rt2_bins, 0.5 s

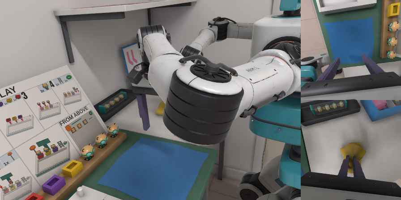R 451 48 39, 41 -15 -90, -36 -93 0, 16. L 318 321 117, 1 -8 -100, 99 16 0, 90. Base. Camera -12 794 459, 56 -73 -40, -81 -58 -8

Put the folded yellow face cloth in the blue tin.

0 145 71 188 124 120 146 238 128 128 128 128 128 128 76 128 128 128
